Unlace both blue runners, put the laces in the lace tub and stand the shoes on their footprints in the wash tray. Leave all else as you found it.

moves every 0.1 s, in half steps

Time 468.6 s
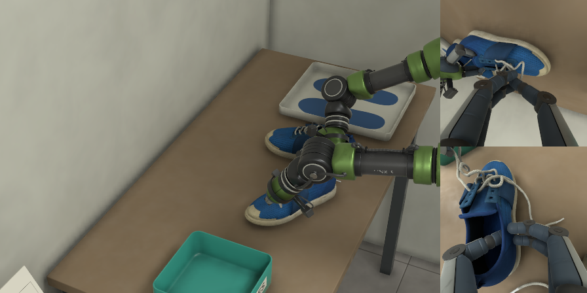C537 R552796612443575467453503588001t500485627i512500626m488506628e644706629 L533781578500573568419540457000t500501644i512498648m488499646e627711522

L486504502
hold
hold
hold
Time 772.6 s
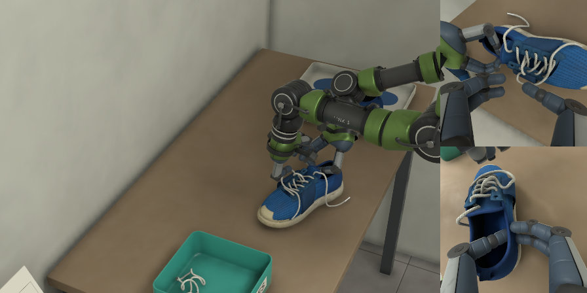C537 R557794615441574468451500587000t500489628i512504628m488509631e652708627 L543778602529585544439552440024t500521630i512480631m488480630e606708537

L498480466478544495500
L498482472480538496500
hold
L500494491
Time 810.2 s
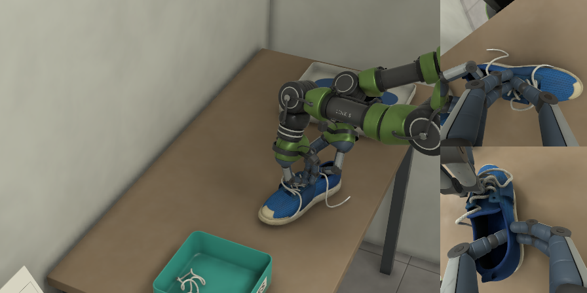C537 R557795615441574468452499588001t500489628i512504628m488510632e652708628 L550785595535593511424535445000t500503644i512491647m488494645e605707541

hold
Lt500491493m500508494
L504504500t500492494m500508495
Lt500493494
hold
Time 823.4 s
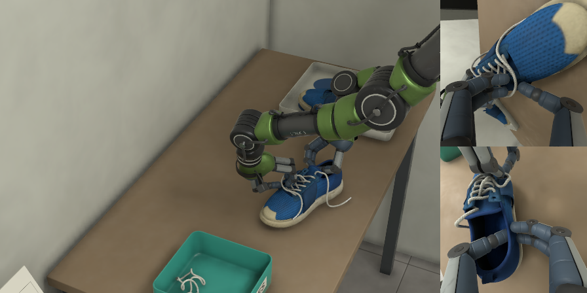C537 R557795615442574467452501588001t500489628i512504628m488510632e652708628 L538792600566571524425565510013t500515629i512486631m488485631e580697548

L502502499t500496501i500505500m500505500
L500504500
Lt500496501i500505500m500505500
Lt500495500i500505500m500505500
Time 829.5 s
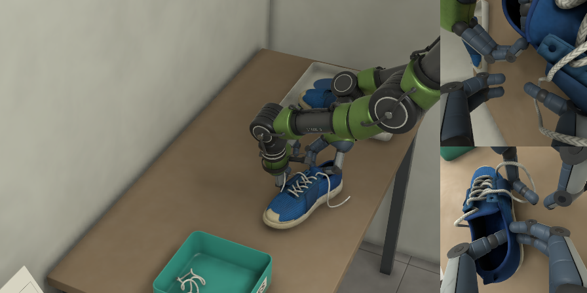C537 R558795614442574467451501587000t500489628i512503629m488509632e652708628 L544791622537562569478578442029t500526630i512479631m488479631e588700549

hold
Lt500503500
L500500489t500501500
L498498490t500499500
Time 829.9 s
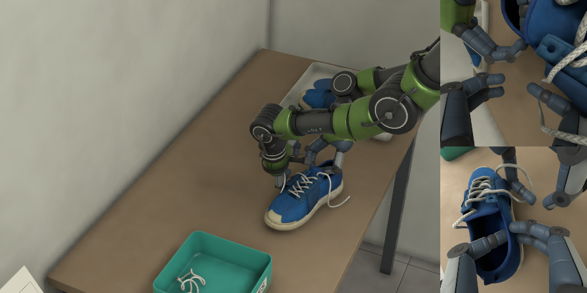C537 R557795614442574466451501587000t500489628i512502628m488510632e652708628 L544791621537562569478578442032t500528630i512479631m488479631e588700549

L495496494t500498500
L493492499t500498500
L484486509496504502500t500497500
L477476512492512506500
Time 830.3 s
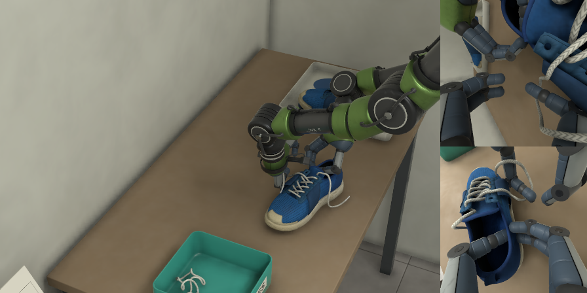C537 R557795615442574467451501587000t500489628i512502628m488510632e652708628 L543790621538562569478578441030t500526630i512479631m488479631e587700549

L471460509487520510500t500497500
L472450495485524516500
L476444476484528518500t500498500
L485446456483532521500
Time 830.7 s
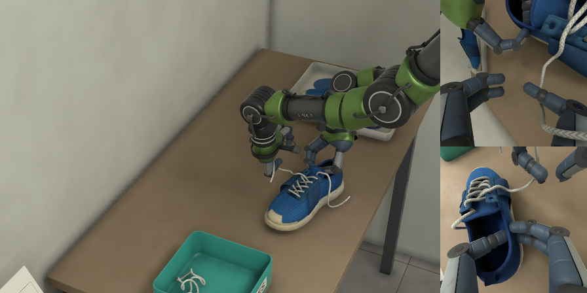C537 R557795615442574467452501588000t500489628i512502628m488510632e652708628 L538783621541570559466572439027t500523630i512479631m488479631e586698551

L491450441482534523500
L500458428482534523500
L511468423483534525500
L527478420480534524500
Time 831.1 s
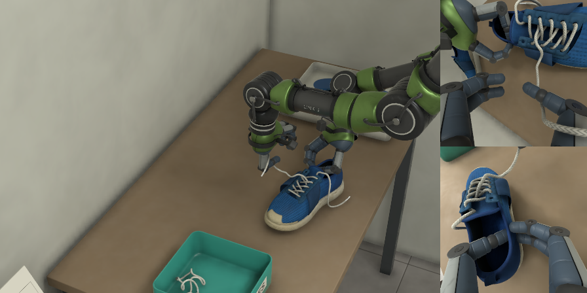C537 R557795615442574467452501588000t500489628i512503628m488510632e652708628 L537776610540580544446560441026t500522630i512479631m488479631e592703546

L545488420480534524500
L553494428481530522500
L541498449487522515500
hold
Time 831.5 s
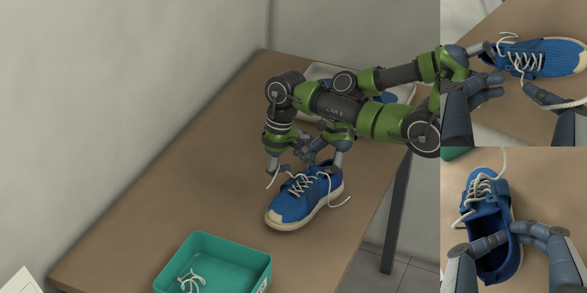C537 R557795615442574467452501588000t500489628i512503628m488510633e652708628 L544775598536588529430547446026t500522630i512479631m488479631e604708538

L507500490
hold
hold
L477502528503492503500t500501500i500498500m500499500
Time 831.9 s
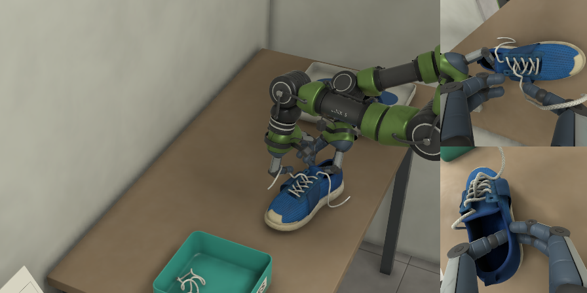C537 R557795615442574467452501588000t500489628i512503628m488510632e652708628 L545775597536589528428545447026t500522630i512479631m488479631e605708538

L456506557507484506500t500504500i500496500m500496500
L441504584510480508500
L442504596511480510500
L455498606510484513500
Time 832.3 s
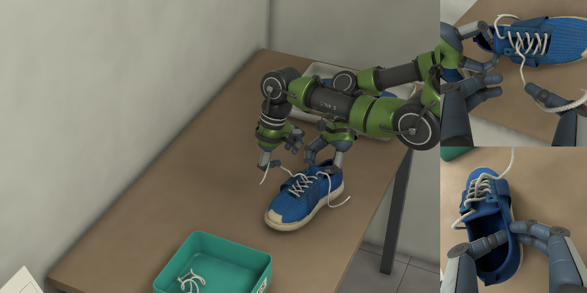C537 R557795615442574467452501588000t500489628i512503628m488510632e652708628 L538776606531589533431545444032t500525630i512476631m488476631e598705544

L467492611508486514500
L482486616505490515500
L492480618503492516500
L502474617501494517500
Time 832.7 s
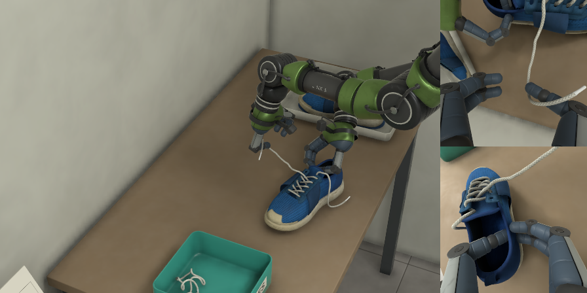C537 R557795615442574467452501588000t500489628i512503628m488510632e652708628 L533775626521590539432542440034t500526630i512475631m488475631e592700554

L506470611499496518500
L508476582
hold
hold
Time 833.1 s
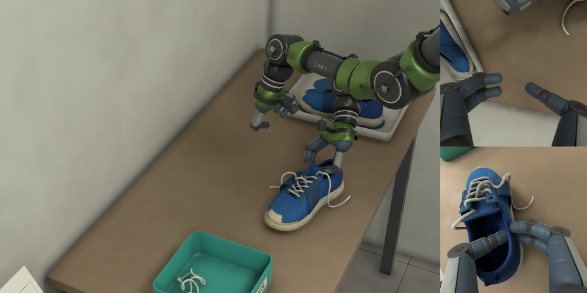C537 R557795615442574467452501588000t500489628i512503628m488510632e652708628 L533771640513591539430536439034t500526630i512475631m488475631e591695564

hold
L500498500
hold
hold
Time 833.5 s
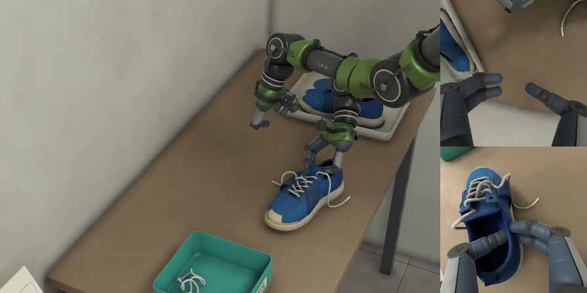C537 R557794615442574467452501588000t500489628i512503628m488510632e652708628 L533771641513591539430536439034t500526630i512475631m488475631e591695564

hold
L501500493t500499500i500501500m500501500
L497502460499502494500t500495500i500505500m500505500
L492506420500504489500
L494512389497504484500t500499500i500501500m500501500
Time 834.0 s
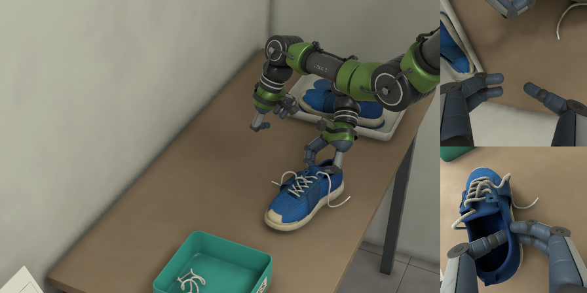C537 R557794615442574467452501588000t500489628i512503628m488510632e652708628 L533771636515591538430538439027t500523630i512478631m488478631e591697561

L497514376497506484500t500495497i500504498m500504498
L508514376496506482500t500499500i500501500m500501500
L517514378494508483500t500494498i500504499m500504499
L533512384493508485500t500492496i500506498m500506498
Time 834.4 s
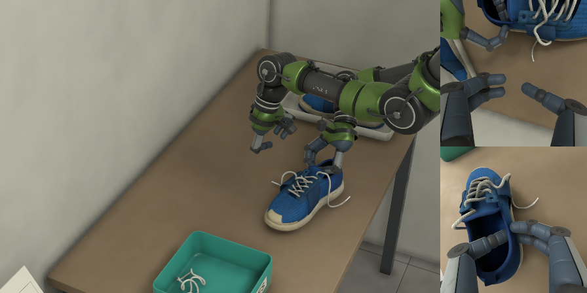C537 R557794615442574467452501588000t500489628i512504628m488510632e652708628 L533773617525590536432543440022t500520629i512481630m488481630e594702550

L547510389493508485500t500501500i500500501m500500501
L563508397492506488500t500503502i500499501m500499501
L573506408491506491500
L559504436
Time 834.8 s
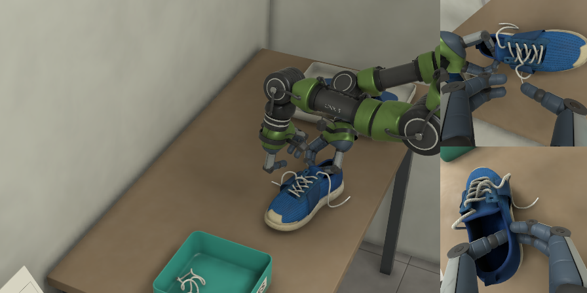C537 R557794615442574467452501588000t500489628i512504628m488510632e652708628 L542775600532589532433545441021t500519629i512482630m488482630e603707539

L535502465496502495500i500499500
hold
hold
hold
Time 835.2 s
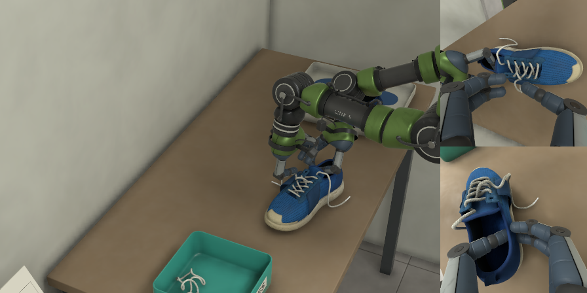C537 R557794615442574467452501588000t500489628i512504628m488510632e652708628 L546775595534589530433546441022t500520630i512481631m488481630e607709536

hold
Lt500492506i500508503m500508503
hold
Lt500492505i500508503
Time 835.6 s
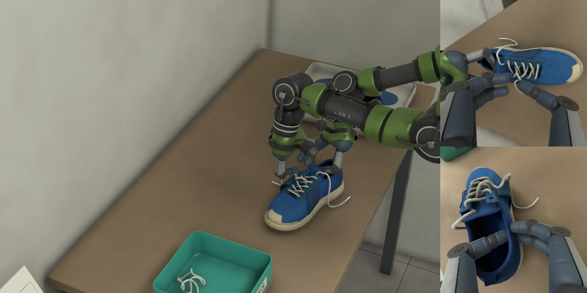C537 R557794615442574467452501588000t500489628i512504628m488510632e652708628 L546775595535589530433546441010t500514635i512487633m488487633e606709536

Lt500492504i500508502m500508502
Lt500491504i500508502m500508502
Lt500491504i500508502m500507502
Lt500492503i500505502m500503503
